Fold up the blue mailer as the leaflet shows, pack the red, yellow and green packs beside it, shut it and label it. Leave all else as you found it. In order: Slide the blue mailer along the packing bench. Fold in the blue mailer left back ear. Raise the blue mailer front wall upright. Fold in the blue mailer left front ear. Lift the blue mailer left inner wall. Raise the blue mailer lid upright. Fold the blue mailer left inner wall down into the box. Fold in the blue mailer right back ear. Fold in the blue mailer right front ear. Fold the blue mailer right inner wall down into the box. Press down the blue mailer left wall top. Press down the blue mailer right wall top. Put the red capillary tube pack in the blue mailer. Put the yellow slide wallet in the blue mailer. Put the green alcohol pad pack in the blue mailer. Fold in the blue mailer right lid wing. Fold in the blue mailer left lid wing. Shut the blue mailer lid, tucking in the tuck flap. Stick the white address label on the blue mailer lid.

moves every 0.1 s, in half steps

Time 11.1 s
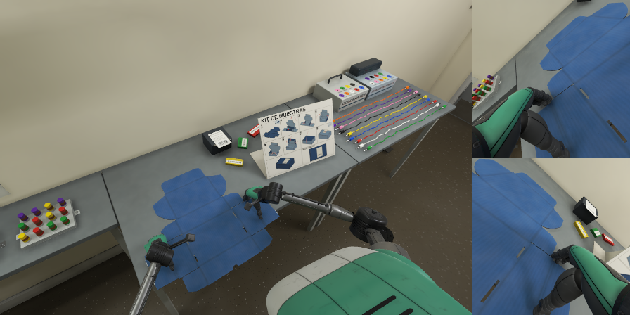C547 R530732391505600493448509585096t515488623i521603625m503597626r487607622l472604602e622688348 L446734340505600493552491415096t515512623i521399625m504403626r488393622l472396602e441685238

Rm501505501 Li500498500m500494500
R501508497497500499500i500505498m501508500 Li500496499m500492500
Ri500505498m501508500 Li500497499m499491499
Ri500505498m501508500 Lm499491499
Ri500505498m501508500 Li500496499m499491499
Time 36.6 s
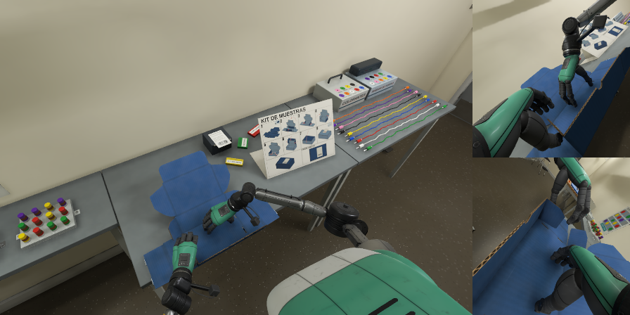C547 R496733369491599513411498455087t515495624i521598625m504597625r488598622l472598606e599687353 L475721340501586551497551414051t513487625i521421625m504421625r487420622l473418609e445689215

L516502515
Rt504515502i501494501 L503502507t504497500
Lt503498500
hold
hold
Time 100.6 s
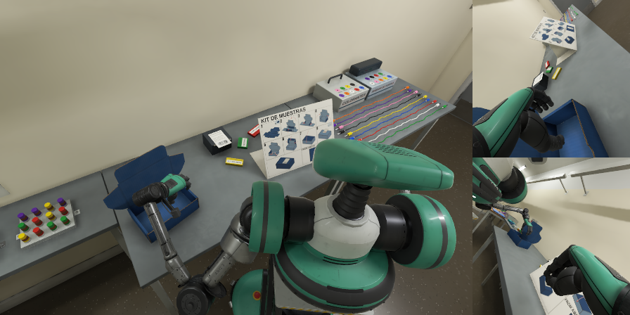C547 R625694419433574505426433506000t514544623i522552626m504550625r488551621l473553609e674710344 L457705388493596526441517421061t515491624i521415625m504416625r487415621l472414609e483699297

B501494486
B503498492
B508498486
B515495470
B523493453
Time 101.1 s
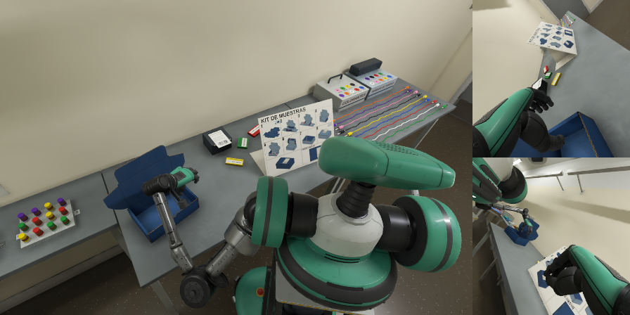C547 R633693418434574510426433510000t514544623i522552626m504550625r488551621l473553609e678710341 L463705399496596527435518426061t515491624i521415625m504416625r487415621l472414609e485699307

B529491442
B533489435
B533488433
B531489437
B526491446
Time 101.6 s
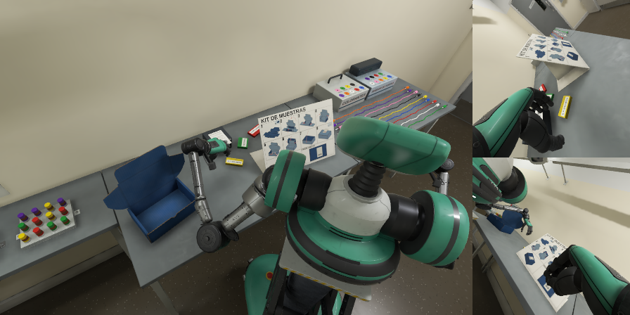C547 R665694419438574525431433528000t514544623i522552626m504550625r488551621l473553609e690710333 L495705440502596526420517443061t515491624i521415625m504416625r487415621l472414609e494699345

B520494458
B512497474
hold
hold
hold
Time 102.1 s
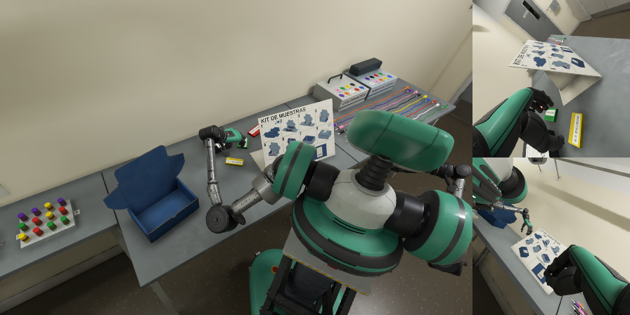C547 R675693417440574530434433533000t514544623i522552626m504550625r488551621l473553609e693710329 L508705452504596526415517450061t515491624i521415625m504416625r487415621l472414609e499699358

hold
hold
hold
hold
hold
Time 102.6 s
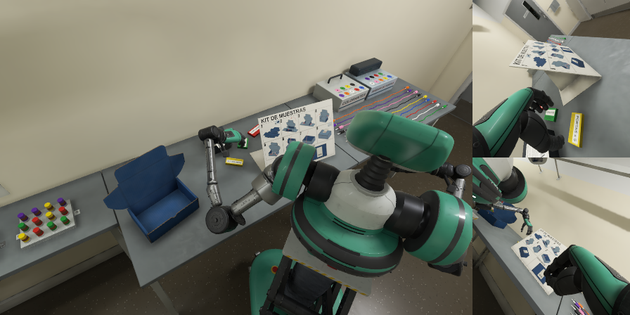C547 R676694417440574530434433533000t514544623i522552626m504550625r488551621l473553609e693710329 L508705452504596526415517450061t515491624i521415625m504416625r487415621l472414609e499699357

L509498542504524505500t500503500i500497500m500496500r500496500l500496499
L519496584510546511500t500509500i500491500m500491500r500491500l500491498
L524496604510554513500t500514500i500486500m500486500r500486500l500488496
L526498603510554513500
L533504599510548511500
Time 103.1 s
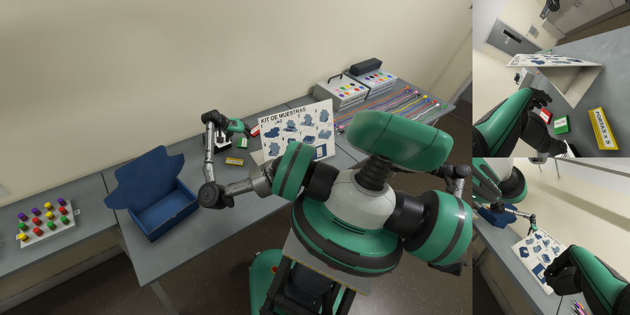C547 R675694417440574530434433533000t514544623i522552626m504550625r488551621l473553609e693710329 L513705472507595531402512485088t515504624i521402625m504402625r487401622l472402606e490691381

L542514595509542509500
L550526589508532507500e493446589
L557534584507524506500e499446580
L553534572506520504500e504448571
L548530561505516502500e506440566
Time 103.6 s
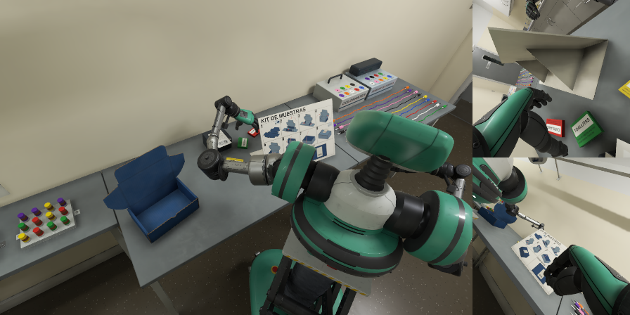C547 R675694416440574530434433533000t514544623i522552626m504550625r488551621l473553609e693710329 L527712495510594533401505515090t515506624i521401625m504401625r487400621l472401605e488676406

L539526550503512503500e508438556
L520514528503506501500e505462531
hold
hold
hold
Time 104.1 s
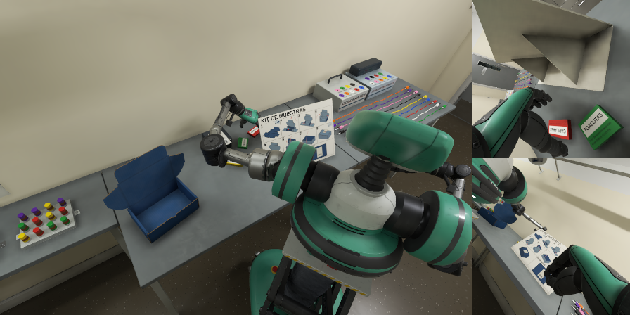C547 R675693416440574530434433533000t514544623i522552626m504550625r488551621l473553609e693711329 L531715502511593534402504521090t515506624i521401625m504401625r487400621l472401605e490668413

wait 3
L502498499
hold
hold
L507508515501504502500e508492518
L513516529501506502500e520498533
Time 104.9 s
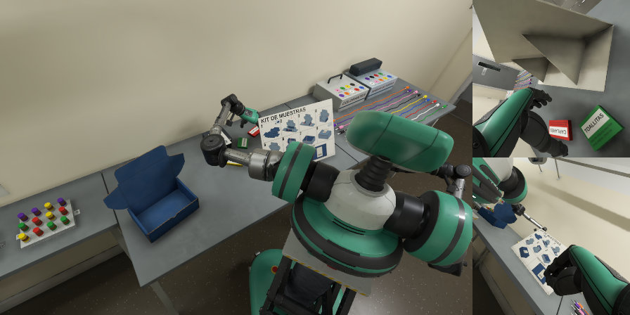C547 R675693416440574530434433533000t514544623i522552626m504550625r488551621l473553609e693711329 L532716503511593534403503522090t515506624i521401625m504401625r487400621l472401605e490667415

L515518537503506501500e530520537
L518522543503506501500e545548541
L525528554503508503500
L532534560503512503500
L532534560503512503500
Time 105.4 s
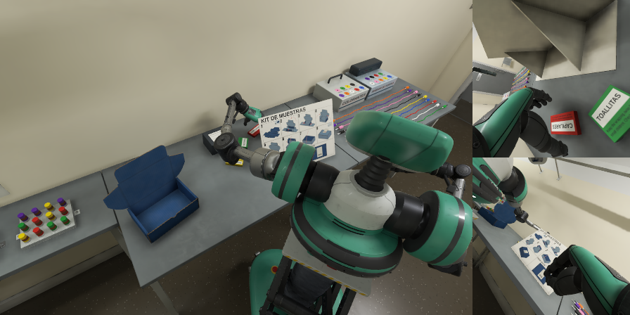C547 R675693416440574530434433533000t514544623i522552626m504550625r488551621l473553609e693711329 L538723516512593535405502530090t515506624i521401625m504401625r487400621l472401605e505677428

L526536547503508503500
L514538526
L505540511503502501500
L500540504
L498532501
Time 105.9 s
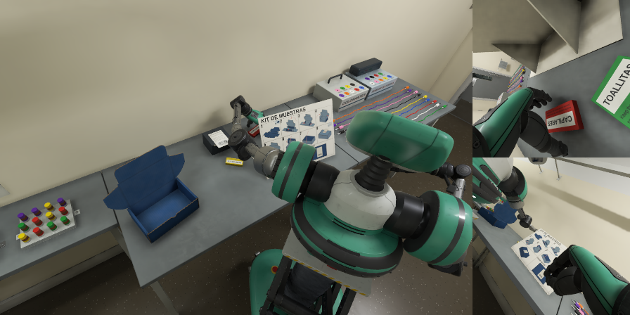C547 R675693416440574530434433533000t514544623i522552626m504550625r488551621l473553609e693710329 L542734522513593535406500535090t515506624i521401625m504401625r487400621l472401605e517680436

L500516500
hold
hold
Lt500494500i501506500m500505500r500506500l500504502
hold
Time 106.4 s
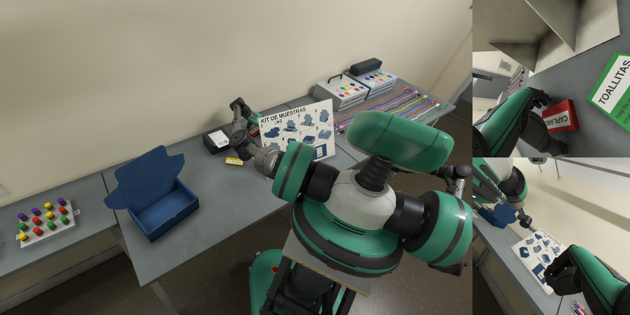C547 R675693416440574530434433533000t514544623i522552626m504550625r488551621l473553609e693710329 L542736522514593535406501535085t515502624i520401625m504404625r487404621l472403606e518680436

Lt500494500i501507500m500505500r500506500l500504502
Lt500494500i501508501m500505500r500506500l500504502
Lt500494500i501509501m500505500r500506500l500504502
Lt500494500i501509501m500505500r500506500l500504501
Lt500494500i501509501m500505500r500505500l500504501
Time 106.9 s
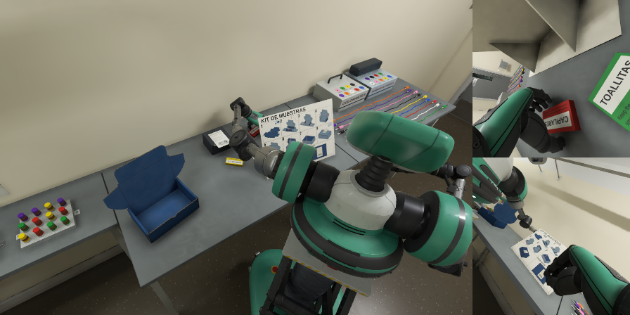C547 R676693416440574530434433533000t514544623i522552626m504550625r488551621l473553609e693710329 L543736522514593535406501535071t515494624i520405624m504411625r487413621l473411609e518680436

Lt500495500m500505500r500505500l500504500
Lt500495500i501508501m500505500r500505500
Lt500495500m500505500r500505500l499499499
Lt500496500i501508501m500505500r500505500l499497498
Lt500501500m500505500r500505500l499497498
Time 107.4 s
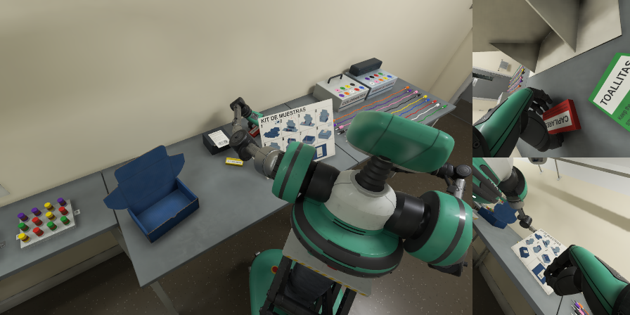C547 R676693416440574530434433533000t514544623i522552626m504550625r488551621l473553609e693710329 L543736522514592535406501535060t515488624i520407625m504418625r487421621l474417611e518680436

Lm500499500r500505500l499497498
Lt500501500r500505500l499492498
Lt500495500i501504501m500501500r500496500
Lt501489500i501507501m500504500
Lt501485498i501510500m500506499l500498500
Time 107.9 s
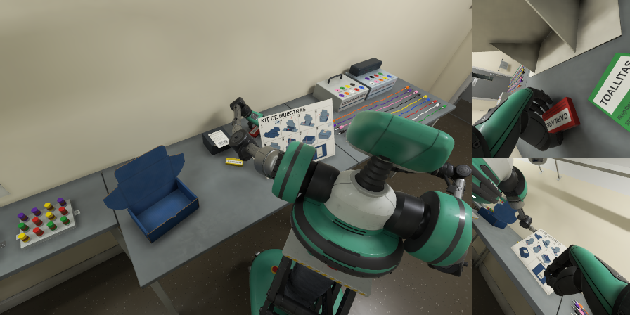C547 R675693416440574530434433533000t514544623i522552626m504550625r488551621l473553609e693710329 L543736522514592535406501535056t515484624i520408625m504419626r487420621l473410609e518680436

Lt501488499i501511501
L496492502t500490498i501511500m500508498r500502500l500501500
L496466500t499491499i501510500m501511498r500503500l500502501
L498440501i500506500r500503500
L499428498t499489498i500504500m501512498r500503500
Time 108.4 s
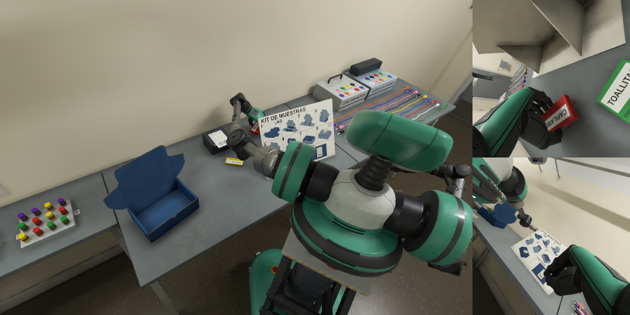C547 R675693417440574530434433533000t514544623i522552626m504550625r488551621l473553609e693711329 L542727522513593535406500534047t516481624i521420625m504419625r487423621l473412610e516679435

L501440497r500503500l500499500
L501470497t499487498m500512498
L500492500
hold
hold
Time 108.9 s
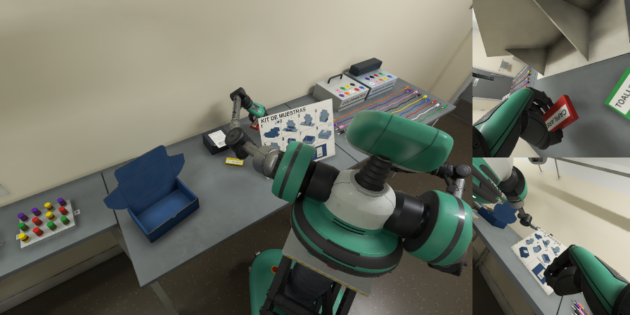C547 R675693417440574530434433533000t514544623i522552626m504550625r488551621l473553609e693711329 L542722522513593535406500534046t516482624i521421625m503420626r487424622l473412609e514677435

Lt498486498m501511498
L498498496500498500500
L482488471499494498500
L466474441497488497500e411478436
L465470435497488497500t498487498r500502500
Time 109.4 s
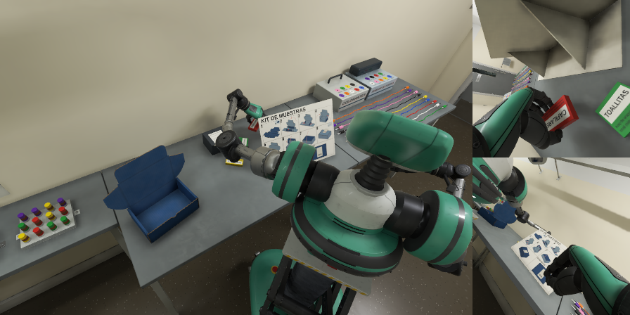C547 R675694417440574530434433533000t514544623i522552626m504550625r488551621l473553609e693711329 L537718515511593535404501528046t516481624i521421625m504420626r487425621l473412609e504675428

L476476449497490497500
L482484462497492497500
L485486467498494496500
L488486468499496498500e470470470
L486484465497494499500e480506465
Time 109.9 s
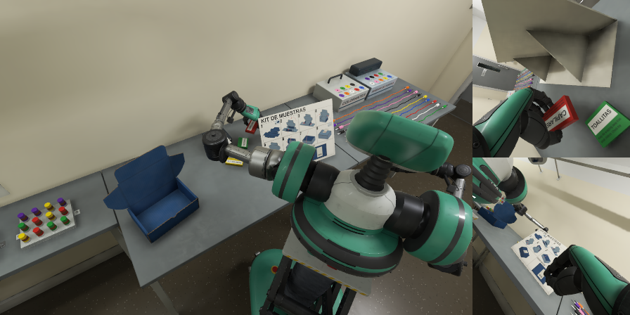C547 R676693416440574530434433533000t514544623i522552626m504550625r488551621l473553609e693711329 L533713505511593535403503522046t515481624i521421625m504420626r487427621l473412609e491664417

L475484454497490497500e484550452
L465480448497488497500e488566441
L458478442497486497500
L451472432497482497500
L445472420496478495500
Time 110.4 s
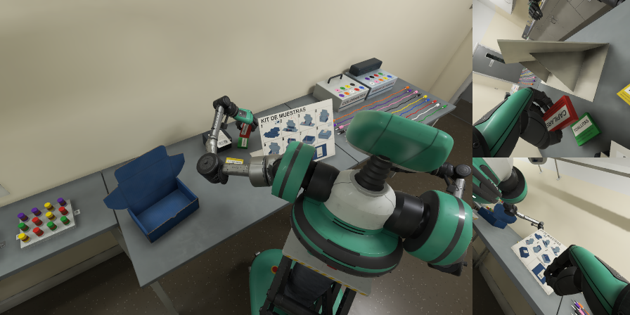C547 R675693417440574530434433533000t514544623i522552626m504550625r488551621l473553609e693711329 L522707489509594534401507508046t515481624i521421625m504420626r487427621l473412609e488680401

L444476412494472492500e502554409
L448484407495464489500e509552401
L460494404495458485500e524556390
L468502402493452481500
L472506403492448477500
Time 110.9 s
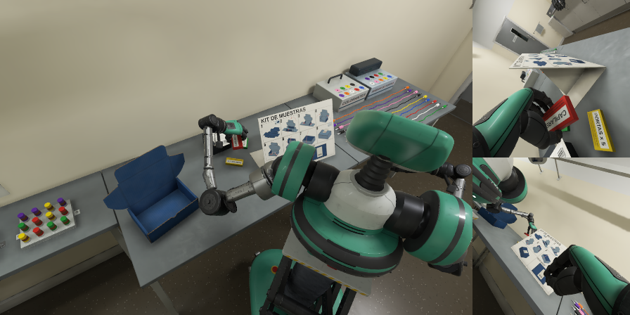C547 R675693416440574530434433533000t514544623i522552626m504550625r488551621l473553609e693710329 L510704463509594533407520470046t515481624i521421625m504420626r487427621l473412609e492695372

L477508412494452478500
L487504449497472488500
hold
hold
hold
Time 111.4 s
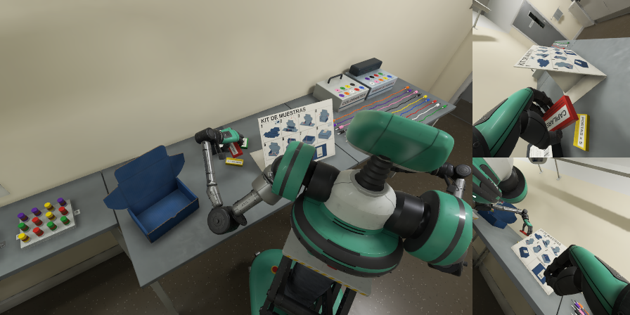C547 R675693417440574530434433533000t514544623i522552626m504550625r488551621l473553609e693710329 L508705454510594533415525454046t515481624i521421625m504420626r487427621l473412609e500700358

hold
hold
B498501505
L500500500 B492503517
B484505534
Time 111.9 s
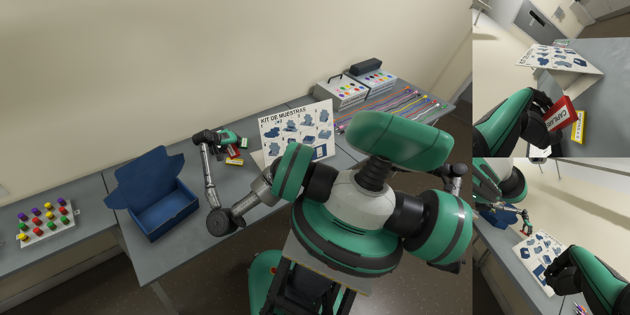C547 R672694418439574528433433531000t514544623i522552626m504550625r488551621l473553609e692710330 L503705450509594533416525451046t515481624i521421625m504420626r487427621l473412609e499700355

B477507549
L495498494501500497500 B471509560
B468510566
B469510567
B471509563
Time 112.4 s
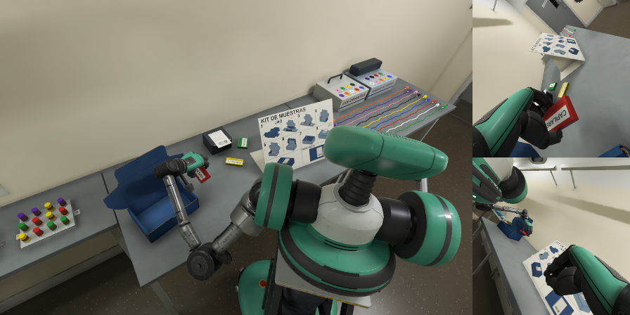C547 R640693421434574513427433514000t514544623i522552626m504550625r488551621l473553609e681710340 L468705413502594535430526433046t515481624i521421625m504420626r487427621l473412609e487701322

B475508554
B482506540
B490503524
B496502510
B499504508
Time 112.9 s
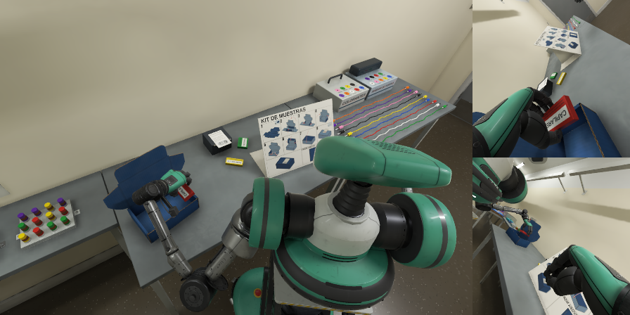C547 R626693420433574506426433507000t514544623i522552626m504550625r488551621l473553609e674710345 L456705394498594535438526426046t515481624i521421625m504420626r487427621l473412609e484701302

B499508516
B497513528
B496518539
B494522548
B493525556
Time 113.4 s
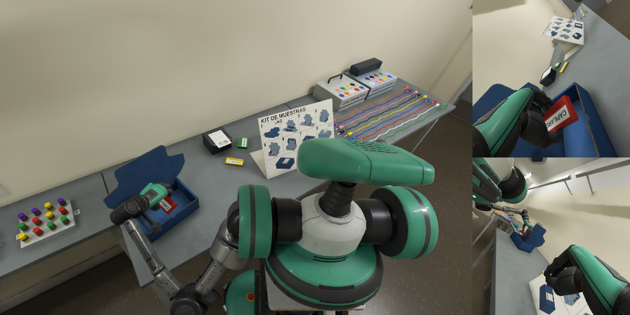C547 R602694425433574497426433497000t514544623i522552626m504550625r488551621l473553609e662710355 L438705375493594534448526418046t515481624i521421625m504420626r487427621l473412609e479701291

B493528563
B492531569
B491534574
B491535577
B490535579
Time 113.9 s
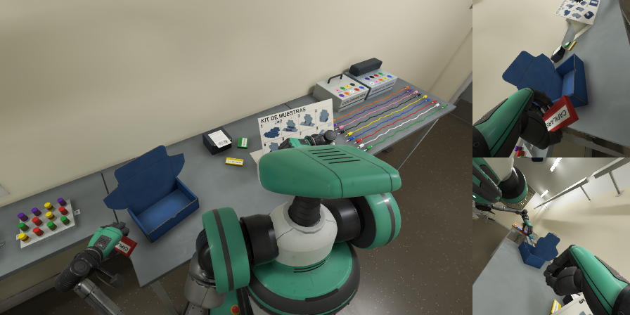C547 R555693424436574479430433477000t514544623i522552626m504550625r488551621l473553609e633710373 L410705332484594531472526407046t515481624i521421625m504420626r487427621l473412609e472701262

B490535580
B490535579
B491534576
B491533572
B492531567
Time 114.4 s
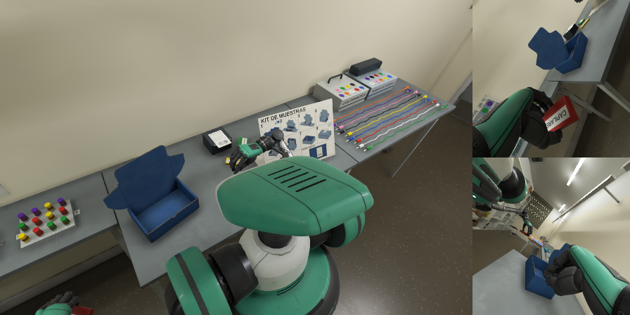C547 R508694408445574462439433458000t514544623i522552626m504550625r488551621l473553609e596710382 L394705279476594525500526403046t515481624i521421625m504420626r487427621l473412609e475701229

B493527561
B495523553
B496520544
B496516535
B497511525
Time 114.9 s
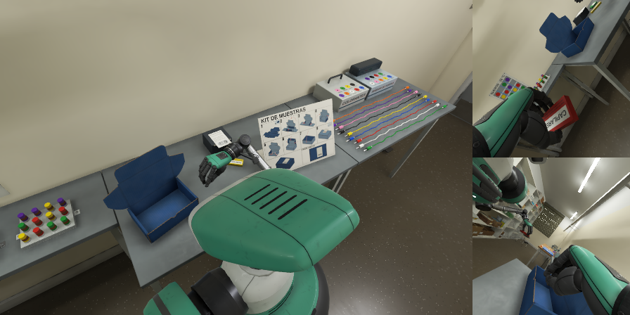C547 R482693393453574453447433448000t514544623i522552626m504550625r488551621l473553609e572710382 L393705246472594521517526405046t515481624i521421625m504420626r487427621l473412609e481701210

B499506514
hold
L502498504498500501500
hold
hold
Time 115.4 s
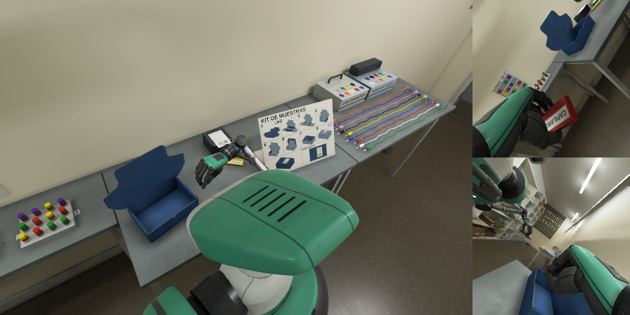C547 R481694392453574452448433447000t514544623i522552626m504550625r488551621l473553609e569710382 L393705244472594520518526405046t515481624i521421625m504420626r487427621l473412609e482701207

hold
R514510525496526491500t500499500i500499500m500501500r499502501l499502500 L507500549498512501500
R526520552491552480500t500487502i501512502m500511501r499512502l497512502 L518500600496524500500
R531524563487564477500t500470502i500528501m499527501r499529501l498528502 L522500620496528500500
R530524561488564479500t500466501i500530500m500529500r500531500l500528500 L522500620496528500500
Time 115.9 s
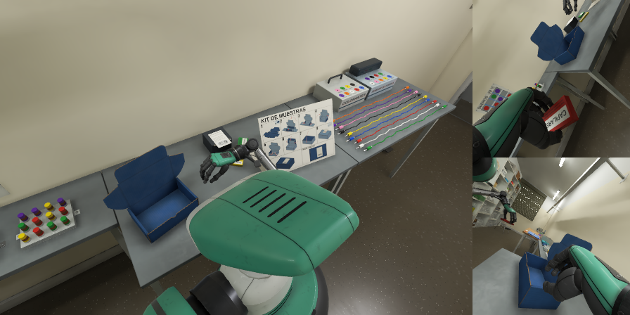C547 R485698402448578465425439476032t514523625i523571628m503569627r487572623l470574612e579711377 L397705264475594522502523403046t515481625i521421625m504420626r487427621l473412609e478701207

R529524557490564478500t500476499i499520498m501519499r501521499l503520498 L520502619496528502500
R527524558491562476500t501488499i499512498m501513499r501511498l502510498 L521502616498528501500
R527524558489562476500i499506499l501506498 L523500617498528501500
R528524560490564478500t501499500e531496477 L524498619499526503500
R527524558490564478500e521498484 L526500618498526505500
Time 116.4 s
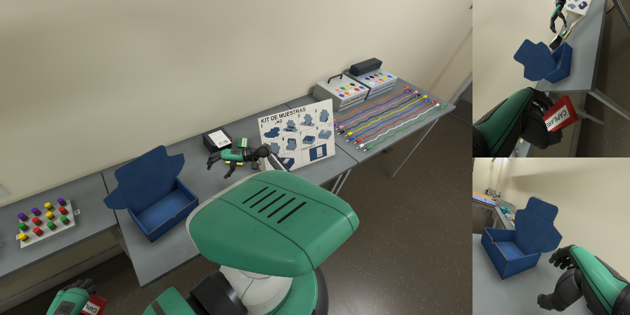C547 R493705419451586487415457531066t515506624i521587626m504587626r488588621l473587610e592710369 L403706296480595524477520405046t515481624i521421625m504420626r487427621l473412609e460698208

R525522559489562476500e513496494 L530500616498526505500e411466513
R523522560489562476500e502496504 L530500618498524505500
R522522558489562476500l499503499e491500509 L532498617498522505500
R520522552490558478500 L531498605500520504500
R518520549493552479500 L529498592500518504500e422456545
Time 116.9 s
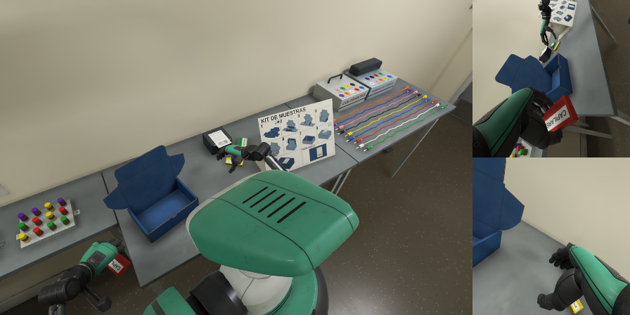C547 R500711435467594501440478577066t515506624i521588626m504587626r488588621l473587610e592709370 L411706326481595525457515411046t515481625i521421625m504420626r487427621l473412609e434685215

R519518546493548481500 L527500587499516507500e439494563
R519518546492548482500 L527498587499514507500e459538587
R517520547491548480500 L529498590501516506500e469554600
R517520552490552478500 L531496600499518507500t498487497i500501500m501512497r500499500e473546614
R520522557490560478500 L535498609498518510500e477538627
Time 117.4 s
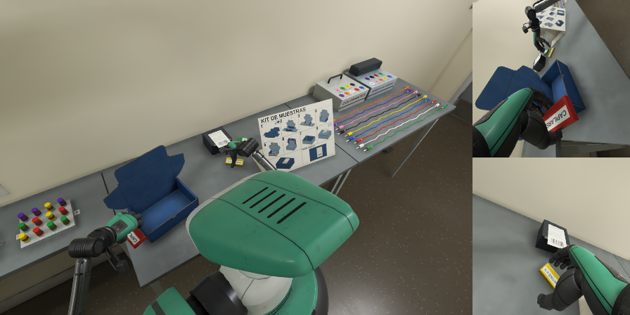C547 R506717449486599504480494598066t515506624i521588626m504587626r488588621l473587610e582709378 L420706351478594526443509419046t514481624i521421625m504420626r487426621l473412609e422691239

R522522562492562477500 L538496615499518512500
R521526561489560476500 L538500615496518511500
R515516542492542484500 L533510608496516511500
L529526597498514510500
L520554561499510507500
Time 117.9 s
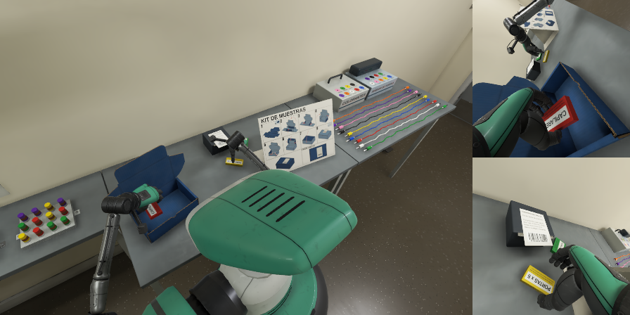C547 R510721459500600500516500599066t515506624i521588626m504587626r488588621l473587610e569706387 L429711379474593526430500428046t514481624i521421625m504420626r487426621l473412609e421695272

L509578524
L500592504
L497592499502500499500
L498574501
L500554500t500489498m500510497r500501500
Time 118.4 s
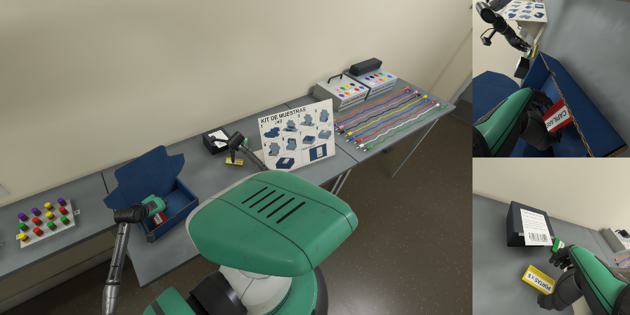C547 R510721459500600500516500599066t515506624i521588626m504587626r488588621l473587610e569706387 L429733380473593526430500429046t514482624i521421625m504420626r487426621l473412609e426701271

L500530500t500495499m500504499
Lt500501500i500499500m500499500r500499500
Lr500498500
Lt500501500i501497500m500498500r500497500l500498499
Lt500502500i501496500m500498500r500497500l500497499
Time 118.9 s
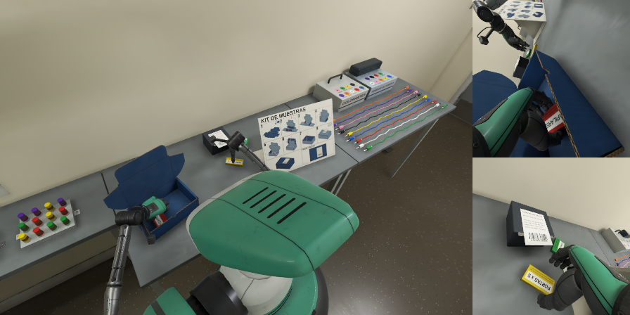C547 R510721459500600500516500599066t515506624i521588626m504587626r488588621l473587610e569706387 L429734381474592527430501429050t514484624i520420625m504418626r487424621l473412609e427702270

Lt500505500i501494500m500496500r500495500l500494498
Lt500508500i501490500m500495500r500489500l499492497
Li501489500m500497499
Lt501504500i501489500l500499499
Li501492500l500501500
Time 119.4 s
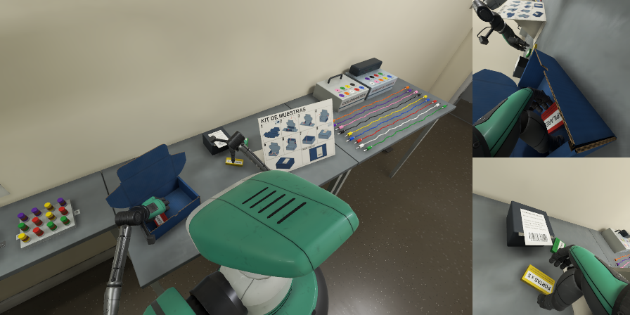C547 R510721459500600500516500599066t515506624i521588626m504587626r488588621l473587610e569706387 L429735380473592527430501429065t515492624i520411625m504413625r487413621l473407608e427702270

Li501494500l500501501
Lt500501500l499500500
Ll500501500
Li502497500l500503501
hold
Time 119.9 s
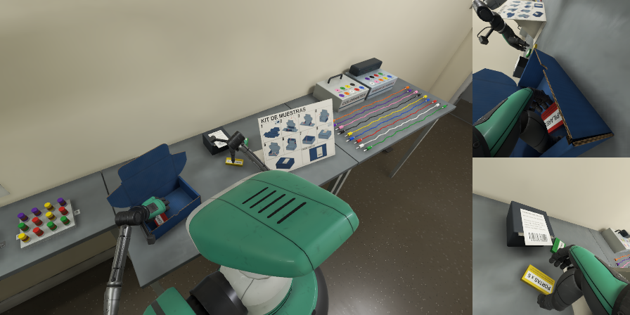C547 R510721459499600500516500599066t515506624i521588626m504587626r488588621l473587610e569706387 L429735380474592527430501429067t515493624i521409625m504413625r487413621l473410609e427702270

Li502499500
L502494499
L501482497i501501500
L499446498i500502500
R500498500 L499412498i499505500
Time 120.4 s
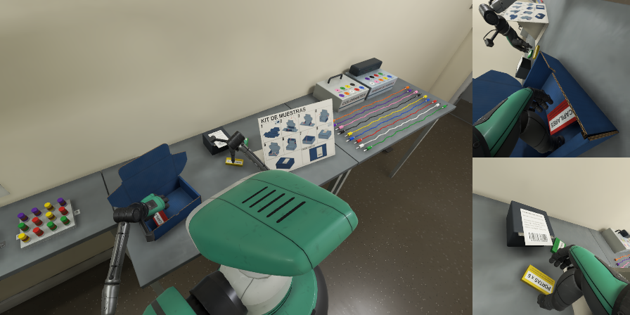C547 R510721459500600500516500599066t515506624i521588626m504587626r488588621l473587610e569706387 L429727380473593527430500429067t515493624i522410625m504413625r487413621l473411609e426701271

L501396497
L500396496501500497500
L486418475505504482500
L472448449510510465500t500498500i500502500m500502500r500502500l500502500
L463474434514512454500t500492500i500508500m500507500r500508500l500507500
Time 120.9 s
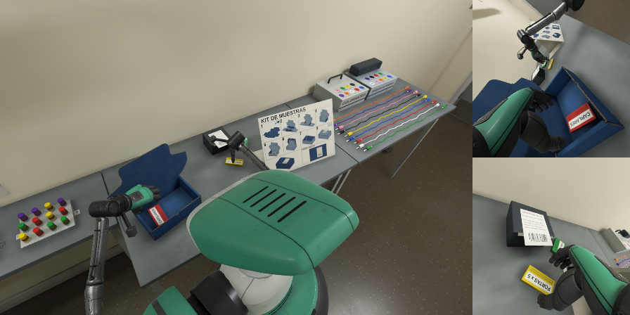C547 R510721459499600500515500599066t515506624i521588626m504587626r488588621l473587610e569706387 L426706373491594533428516432063t515492624i521414625m504414625r487414621l473413609e421695270

L457494427516512449500t500487500i500513500m500512500r500512500l500512500
L455506426517512446500t500488500i500512500m500512500r500512500l500511500
L456510428517512446500t500490500i500512500m500512500r500512500l500511500
L457510427517512446500t500492500i500505500m500504500r500505500l500505500
L458510429516512449500t500498500i500504500m500505500r500504500l500504500
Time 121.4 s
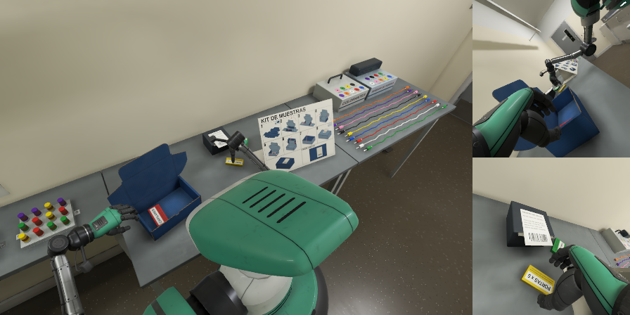C547 R510721459499600500516500599066t515506624i521588626m504587626r488588621l473587610e569706387 L416706354539580545441559446030t515476624i521431625m504430625r487430622l473428609e425700256

L471508452511510466500t500497500
L489506481504504485500i500502500m500501500
Lt500499500m500501500
Lt500499500
L500500500
hold
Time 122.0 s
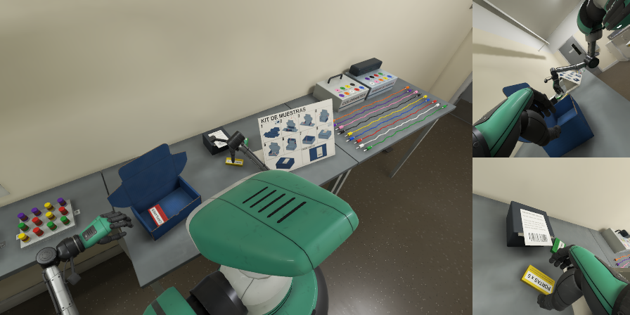C547 R510721459499600500516500599066t515506624i521588626m504587626r488588621l473587610e569706387 L414706350549574546446567449026t515474624i521433625m504433625r487432622l473430609e427702256

L499500498
hold
hold
R501524502499502498500
R501548502 L499500498
R501552502
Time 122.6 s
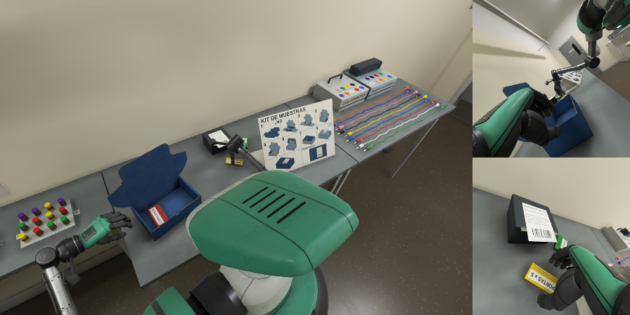C547 R510727459500600499516500599066t515506624i521588626m504587626r488588621l473587610e569707385 L414707350549574546446567449026t515474624i521433625m504433625r487432622l473430609e427702256

R500540500 L500500500
R500534500
R502530499
R502518499
hold
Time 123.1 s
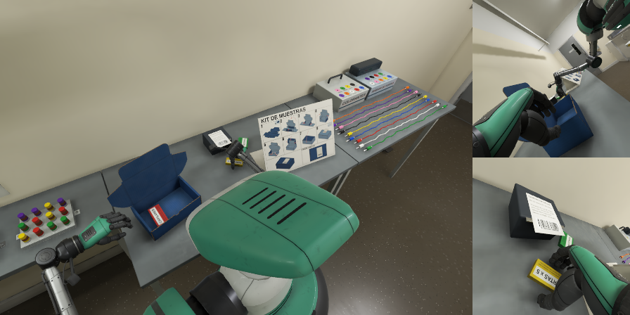C547 R510733460500600501516499599066t515506624i521587626m504587625r488588621l473587610e570709383 L414707350549574546446567449026t515474624i521433625m504433625r487432622l473430609e427702256

Rt500506500i500496499m500495500r500494500l499499499
Rl499499499
Ri500495500r500495500l499500499
Rt500506500i500494500m500495500r500495500l499503498
Rt500506500r500495500l499503498
